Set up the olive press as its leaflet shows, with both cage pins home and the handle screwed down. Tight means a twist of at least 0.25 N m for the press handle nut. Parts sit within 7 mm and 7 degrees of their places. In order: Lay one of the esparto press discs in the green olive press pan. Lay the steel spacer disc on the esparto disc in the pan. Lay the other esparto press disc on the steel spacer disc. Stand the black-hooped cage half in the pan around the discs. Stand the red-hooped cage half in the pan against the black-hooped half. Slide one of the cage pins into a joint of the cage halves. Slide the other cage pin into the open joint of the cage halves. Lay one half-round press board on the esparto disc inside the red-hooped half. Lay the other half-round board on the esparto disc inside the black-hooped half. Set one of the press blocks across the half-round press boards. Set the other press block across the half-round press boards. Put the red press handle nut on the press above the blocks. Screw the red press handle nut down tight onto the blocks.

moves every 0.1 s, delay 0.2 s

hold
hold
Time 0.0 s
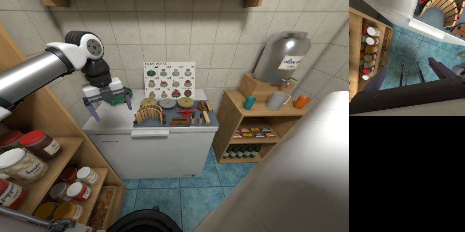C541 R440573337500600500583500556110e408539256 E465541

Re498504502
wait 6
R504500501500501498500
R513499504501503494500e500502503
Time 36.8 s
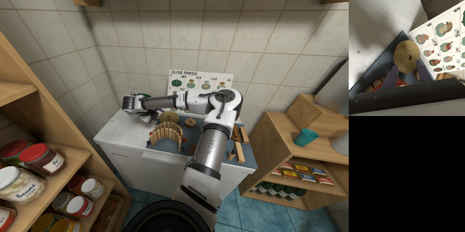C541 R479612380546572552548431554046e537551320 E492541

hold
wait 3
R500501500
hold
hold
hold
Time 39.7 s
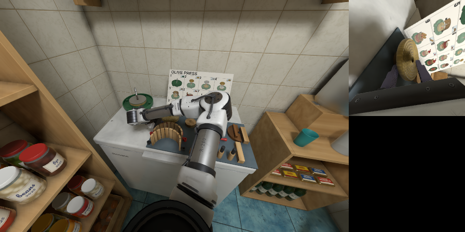C541 R485622385556556561538417541047e532556324 E492541

hold
hold
R502500501501500500500
R502500501501500500460
R501500501500500500472
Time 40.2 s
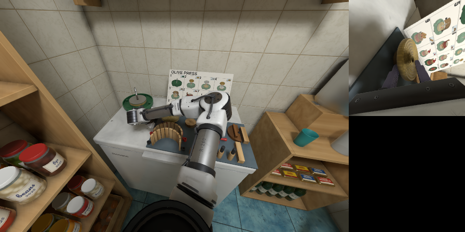C541 R485622386556556561538417541028e532556324 E492541

hold
hold
hold
hold
hold
hold
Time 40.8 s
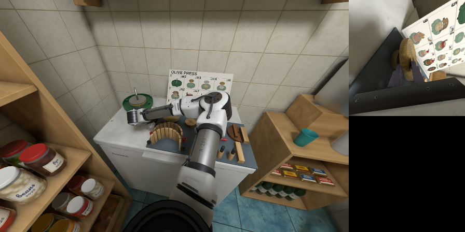C541 R486621386557554561537416540024e532556324 E492541

R500491500502500498500e497491499
R500478500505500495500e494484498
R500469500507500493500e493481497
R498466501507499494500e494482496
R492464507505495496500e496480494
R483464514503490499500e499483493
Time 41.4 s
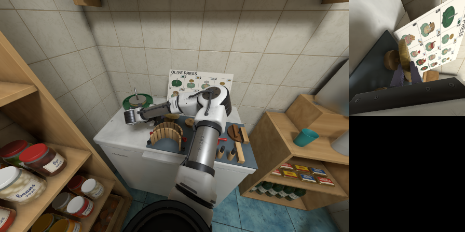C541 R486610386561544566530410532018e529549323 E492541

R469469525502483502500e504498497
R457475534502477504500e508514502
R451479540504473503500e506519505
R449480541507472501500
R447479540511472500500
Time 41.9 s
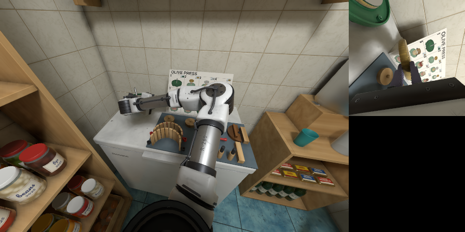C541 R472596398541542581523410536018e530547321 E492541

R447480539513473499500
R448482539516474498500e488509508
R448485538518476497500e484513510
R452490534519480497500e482519512
R459497529518483497500e483525512
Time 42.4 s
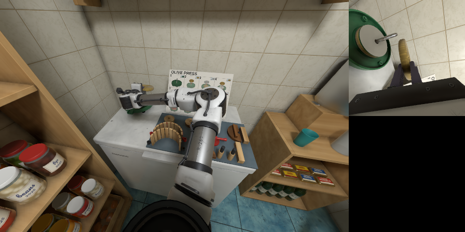C541 R446586418500523597507403522018e528553324 E492541

R471507519513488498500
R483514511508493498500
R492511504504497499500
hold
hold
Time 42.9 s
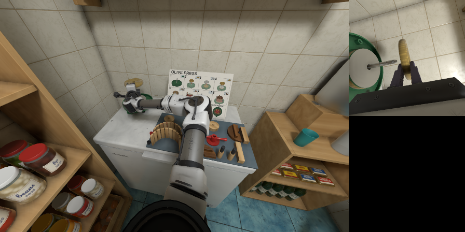C541 R431588429479500598500400500018e520564330 E492541

hold
hold
R500503500
R501505500500501501500
R501509500
R500511500
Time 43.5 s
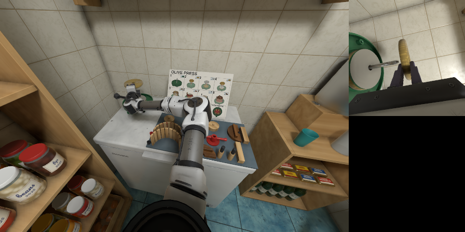C541 R430589429479500598500400500018e520564330 E492541

R500514500
R500517500499500500500e499507501
R500520500497500499500e498504501
R500521500494500498500
R500523500492500498500
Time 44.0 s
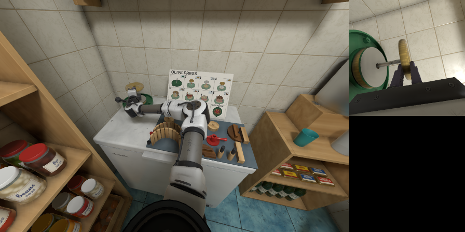C541 R431597429479502598500400502018e519569331 E492541

R499524500491500498500
R499524500492500499500
R499523501492500499500e495499501
R499519502493500499500e495499501
R499513501495499499500
